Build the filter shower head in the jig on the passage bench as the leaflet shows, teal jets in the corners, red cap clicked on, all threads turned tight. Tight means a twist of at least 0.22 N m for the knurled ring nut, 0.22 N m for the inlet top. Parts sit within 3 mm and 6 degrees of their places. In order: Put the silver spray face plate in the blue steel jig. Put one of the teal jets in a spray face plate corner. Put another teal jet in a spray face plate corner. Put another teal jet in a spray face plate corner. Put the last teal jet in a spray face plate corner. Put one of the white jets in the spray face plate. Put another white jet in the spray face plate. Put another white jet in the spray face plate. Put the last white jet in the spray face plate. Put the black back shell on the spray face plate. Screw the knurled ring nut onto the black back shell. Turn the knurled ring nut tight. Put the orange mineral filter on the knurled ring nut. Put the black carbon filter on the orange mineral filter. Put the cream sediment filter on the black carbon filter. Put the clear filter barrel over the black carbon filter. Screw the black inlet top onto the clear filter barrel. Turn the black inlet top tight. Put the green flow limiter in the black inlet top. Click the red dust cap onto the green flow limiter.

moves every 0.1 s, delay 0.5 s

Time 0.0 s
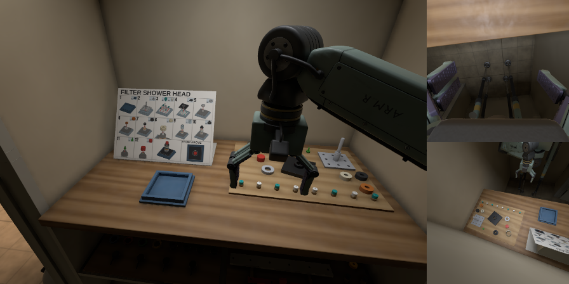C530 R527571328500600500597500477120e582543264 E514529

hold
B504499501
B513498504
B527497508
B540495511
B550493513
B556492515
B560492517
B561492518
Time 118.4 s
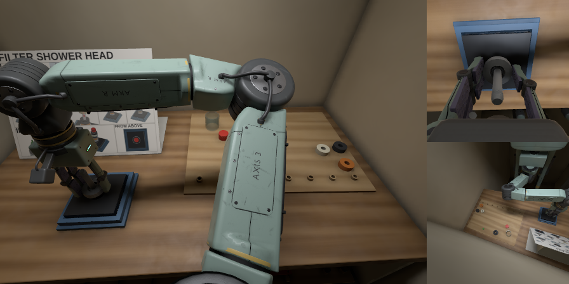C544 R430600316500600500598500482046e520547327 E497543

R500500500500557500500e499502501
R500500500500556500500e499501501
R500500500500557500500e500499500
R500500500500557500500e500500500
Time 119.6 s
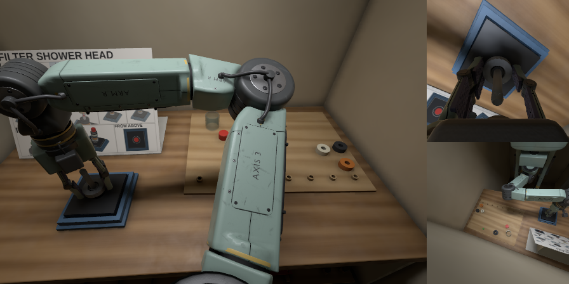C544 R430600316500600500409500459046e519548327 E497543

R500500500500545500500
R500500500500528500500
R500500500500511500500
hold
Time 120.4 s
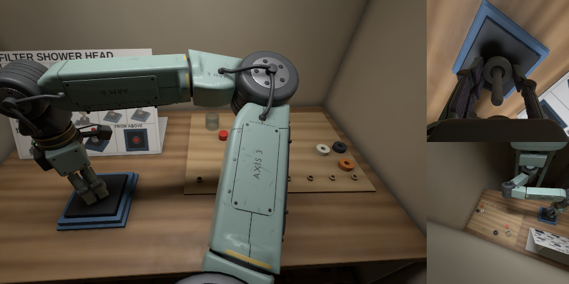C544 R430601316500600500443500582046e520544326 E497543

hold
R500500500500493500500
R500500500500477500500
R500500500500462500500e498519508
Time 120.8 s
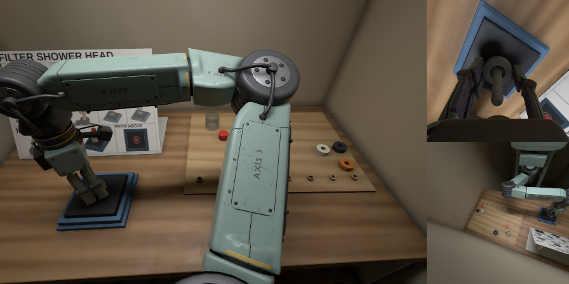C544 R430601316500600500444500583049e520544326 E497543

R500500500500452500500
R500500500500445500500
R500500500500444500500
R500500500500443500500e497513505
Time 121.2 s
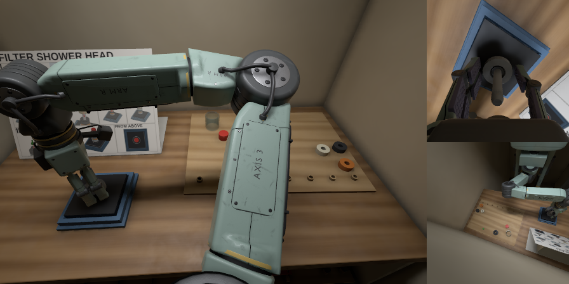C544 R430601316500600500437500578056e520546327 E497543

R500501500500444500500e498506502
R500500500500443500500e500499500
R500500500500444500500e500499500
R500500500500443500500e501497499
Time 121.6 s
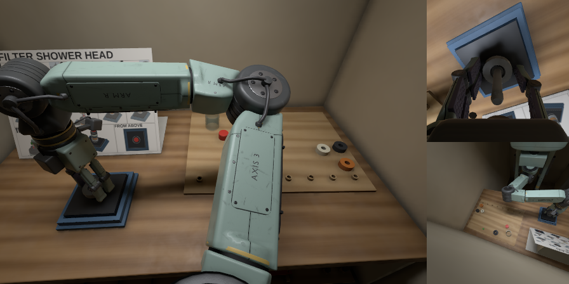C544 R430600316500600500403500526056e519553329 E497543

R500500500500444500500e500500500
R500500500500444500500e501500500
R500500500500443500500e500500500
R501500500500444500500e500504501
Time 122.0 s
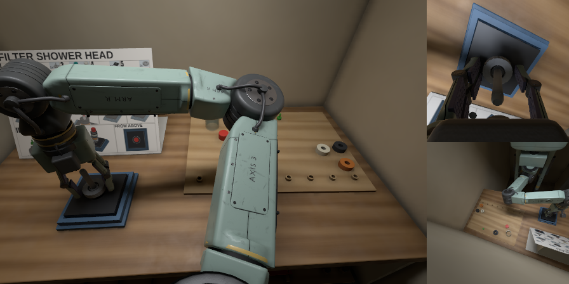C544 R430601316500600500423500436056e518556331 E497543

R500500500500443500500e500500500
R500500500500442500500e500500500
R500500500500443500500e501497499
R500500500500443500500e500500500
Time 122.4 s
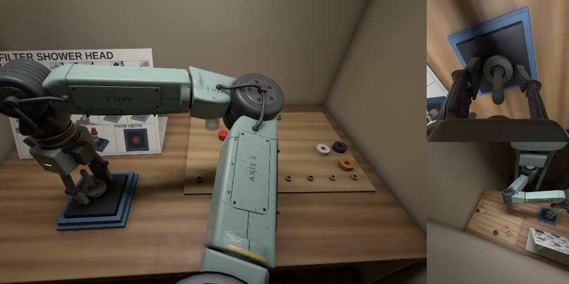C544 R430601316500600500496500400056e518556331 E497543

R500500500500444500500e500500500
R500500500500443500500e499506502
R500500500500444500500e500500500
R500500500500447500500e499500500
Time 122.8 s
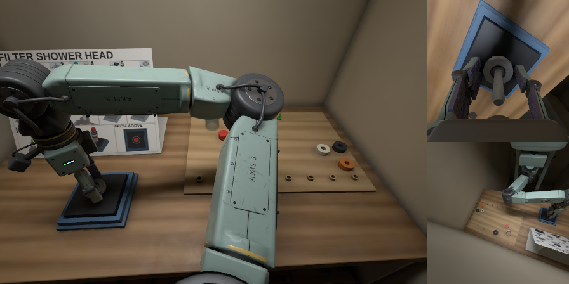C544 R430601316500600500573500431056e518556331 E497543

R500500500500451500500e501497499
R500500500500463500500e501494498
R500500500500481500500
R500500500
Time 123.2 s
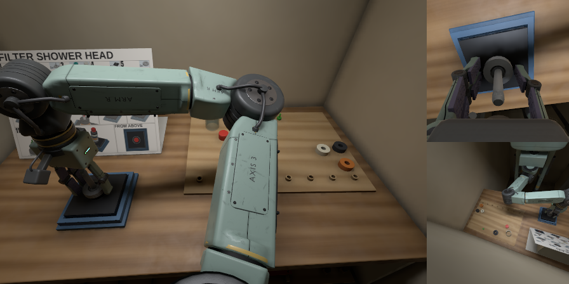C544 R430601316500600500600500499056e518557331 E497543

R500500500500499500500
hold
R500500500
R500500500500501500481
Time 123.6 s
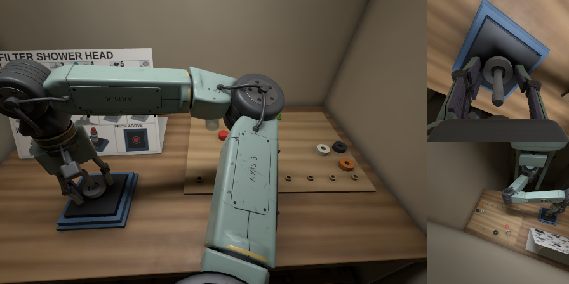C544 R430601316500600500575500566056e518556331 E497543

hold
hold
hold
hold
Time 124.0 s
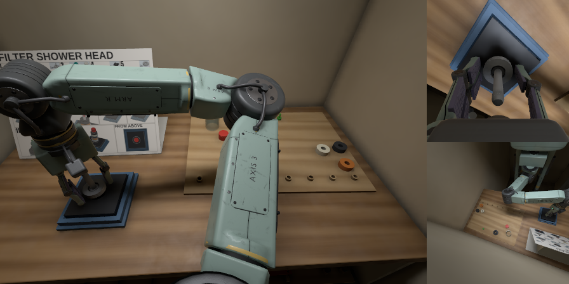C544 R430601316500600500574500568056e518556331 E497543

hold
R500500500500506500500
R500500500500523500500
R500500500500540500500
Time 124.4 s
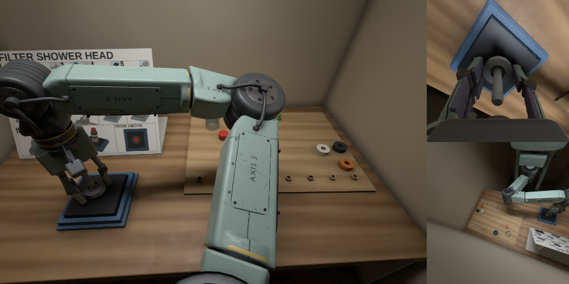C544 R430601316500600500574500567046e518556331 E497543

R500500500500550500500
R500500500500555500500
R500500500500557500500e501491496
R500500500500558500500e500502501
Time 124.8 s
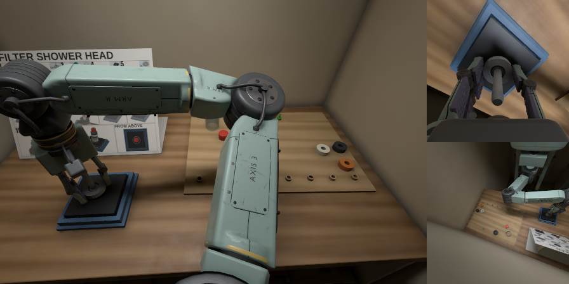C544 R430601316500600500579500561046e518554330 E497543

R500500500500556500500e500500500
R500500500500558500500e500500500
R500500500500558500500e500498499
R500500500500557500500e499502501
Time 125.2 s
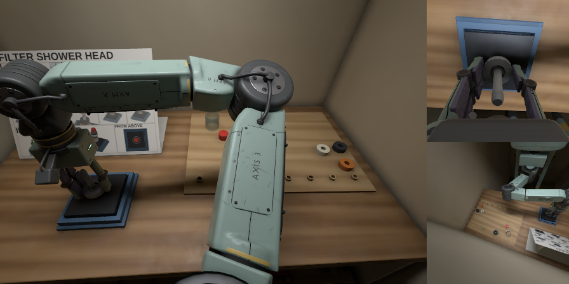C544 R430601316500600500599500489046e520548327 E497543

R500500500500557500500e500498499
R500500500500557500500e500500500
R500500500500558500500e500498499
R500500500500555500500e499503501
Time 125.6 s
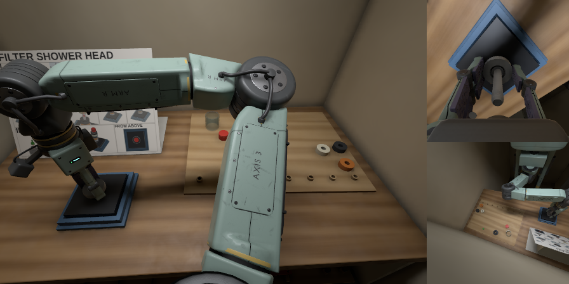C544 R430601316500600500557500418046e520547327 E497543

R500500500500550500500
R500500500500544500500e499502501
R500500500500535500500e499506503
R500500500500526500500
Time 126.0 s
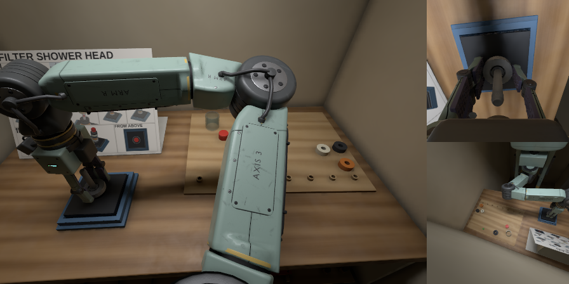C544 R430601316500600500475500403046e520547327 E497543

R500500500500518500500
R500500500500511500500
R500500500500505500500
hold
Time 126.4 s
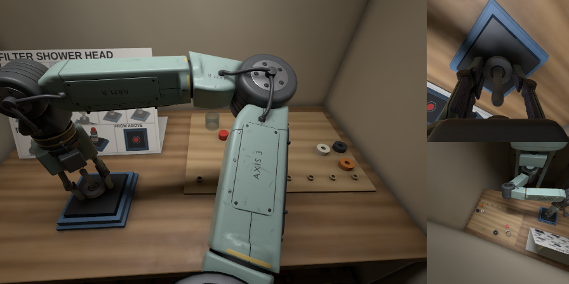C544 R430601316500600500418500442046e520548328 E497543

hold
R500500500500511500500e500502501
R500500500500520500500e499509504
R500500500500516500500
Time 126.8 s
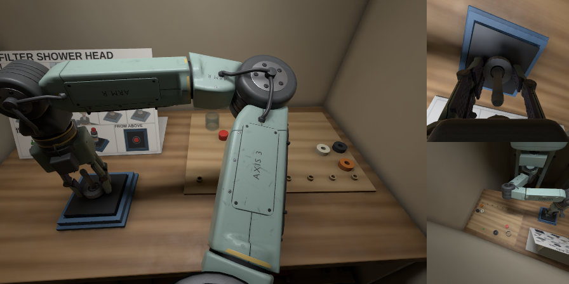C544 R430601316500600500407500463046e520546327 E497543

hold
hold
hold
R500500500500507500500e500500500
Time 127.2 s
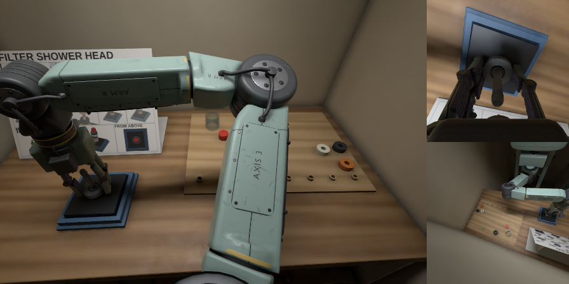C544 R430601316500600500404500474046e520548328 E497543

R500500500500512500500
R500500500500509500500
hold
hold
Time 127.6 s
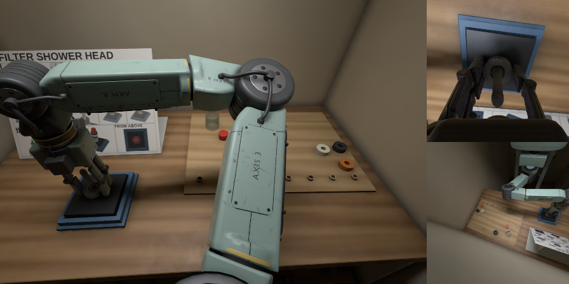C544 R430601316500600500402500482046e519548328 E497543

R501500500500501500512
hold
R500500500
hold
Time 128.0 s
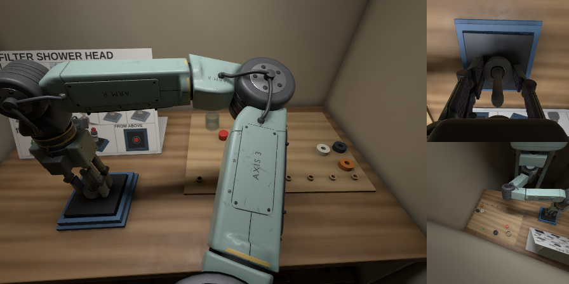C544 R430601316500600500400500492046e520548327 E497543

R500499500
R500494500
R500487500
R500477500
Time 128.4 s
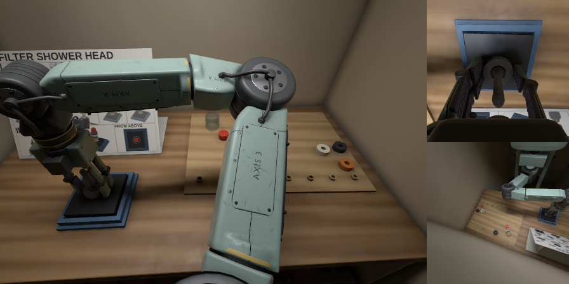C544 R430601316500600500400500493056e520548327 E497543

R501466500
R503454501
R509446502500498500500e502482490
R525458504500490500500e515495493
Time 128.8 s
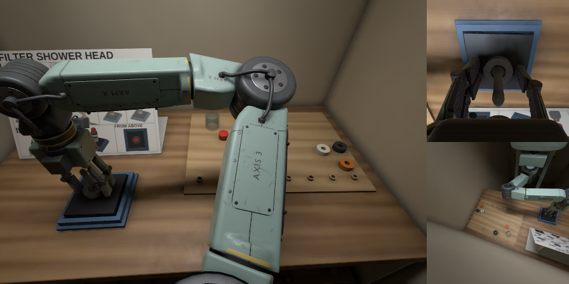C544 R430599316500600500400500493058e520546327 E497543

R541476506500481499500e530511496
R553494509500474499500e541524497
R560504510500470499500e554519485
R564509510500470499500e561510472
